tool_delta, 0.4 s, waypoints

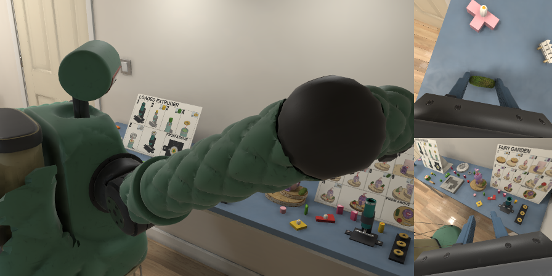R 433 406 934, -8 70 71, 99 0 12, 35. L -637 779 1959, 16 94 30, 89 0 -46, 57. Base. Camera 795, 1 36 93, 100 -2 0

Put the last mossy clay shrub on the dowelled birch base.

R500500500500500500500 L505514472499499503497 B500500500
